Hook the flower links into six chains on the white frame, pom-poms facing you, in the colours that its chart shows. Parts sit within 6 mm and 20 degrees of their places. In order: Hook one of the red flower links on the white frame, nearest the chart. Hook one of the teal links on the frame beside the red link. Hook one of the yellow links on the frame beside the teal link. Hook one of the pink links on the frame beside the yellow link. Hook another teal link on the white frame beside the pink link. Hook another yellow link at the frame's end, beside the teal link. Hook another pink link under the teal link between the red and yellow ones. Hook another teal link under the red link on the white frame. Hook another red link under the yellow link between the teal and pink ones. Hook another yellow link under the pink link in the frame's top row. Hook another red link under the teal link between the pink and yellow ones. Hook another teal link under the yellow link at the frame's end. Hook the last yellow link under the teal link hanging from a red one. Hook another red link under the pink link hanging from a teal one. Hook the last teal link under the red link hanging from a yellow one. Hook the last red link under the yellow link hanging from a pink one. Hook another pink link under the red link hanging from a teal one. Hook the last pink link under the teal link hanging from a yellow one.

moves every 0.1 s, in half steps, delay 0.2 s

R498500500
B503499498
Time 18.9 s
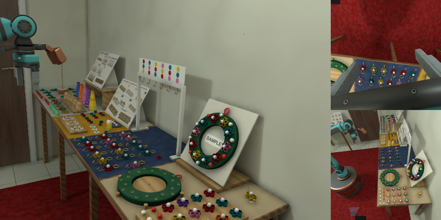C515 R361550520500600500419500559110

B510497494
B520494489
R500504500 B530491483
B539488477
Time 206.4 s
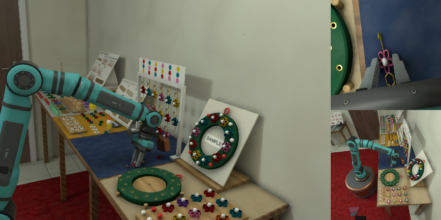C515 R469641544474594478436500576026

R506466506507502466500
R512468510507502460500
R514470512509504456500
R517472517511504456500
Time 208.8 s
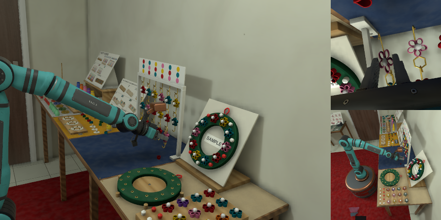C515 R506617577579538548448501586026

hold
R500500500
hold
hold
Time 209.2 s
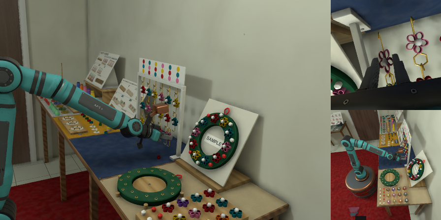C515 R509617579579534551447498585026

R510502506
R518502513
R523506517
R520510515
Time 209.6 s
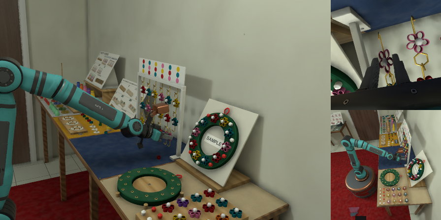C515 R511617580579534551447498585026

R514516510
R508520506
R504518502
R500514500500500500530
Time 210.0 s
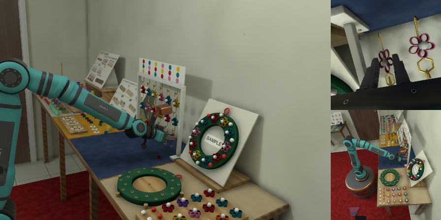C515 R514620582579534551447498585026

hold
hold
R498502500
hold
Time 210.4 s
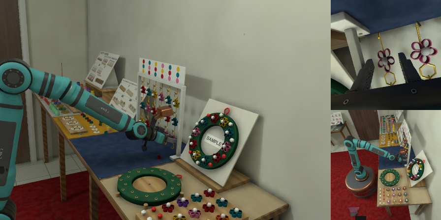C515 R514621582579534551447498585056

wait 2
R482498491
R465494483498502500500
R435476472498502502500
R411458469498504502500
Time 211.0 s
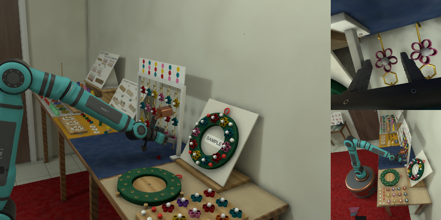C515 R512621581579534550447498585056

R395446473498504502500
R387440482498502502540
R386440488498500502540
R384442490500498500540
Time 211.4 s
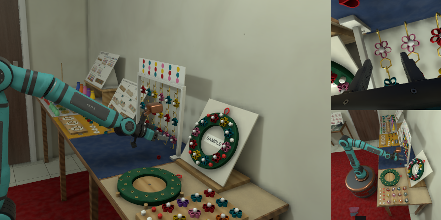C515 R497613576580535548449499586057

R384444488500498500521
R390448486502496498500
R412460489
R440474492502498498500
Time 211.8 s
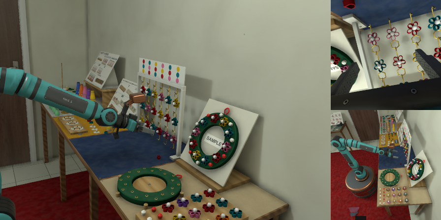C515 R476602573580536549448499585110

R468490499
hold
R496500502
hold
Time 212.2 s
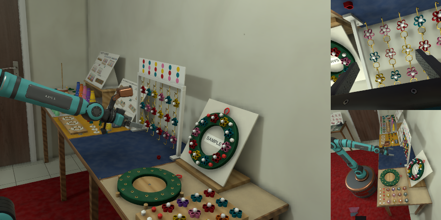C515 R465597571579534550447498585110

hold
hold
hold
hold
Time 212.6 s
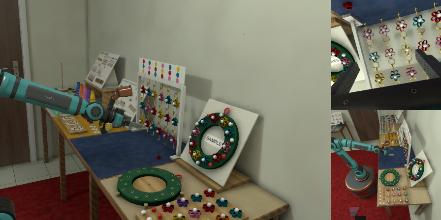C515 R465597572579534550447498585110

hold
hold
hold
hold
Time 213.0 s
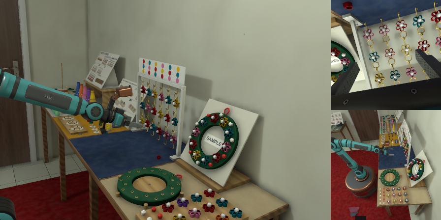C515 R465597572579534550447498585110

hold
hold
hold
hold
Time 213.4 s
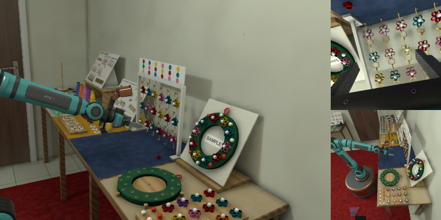C515 R465597572579534550447498585110

done
